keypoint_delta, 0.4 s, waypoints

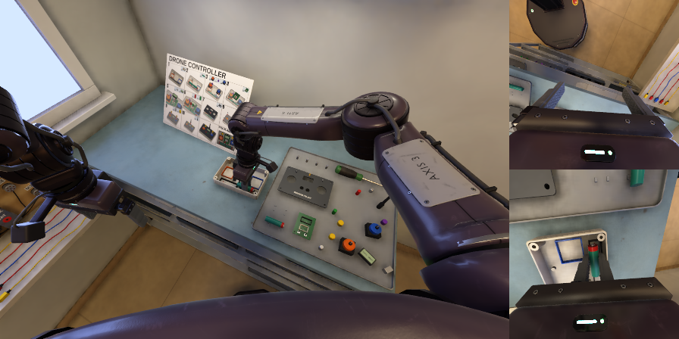R -28 617 388, -5 99 -13, -43 -14 -89, 16. L -302 414 181, 0 100 0, -99 0 15, 110. Base. Head -5 53. Camera 646, 0 80 60, 100 0 0

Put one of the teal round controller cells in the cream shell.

R501500500506502513493498486 L500500500 B500500500
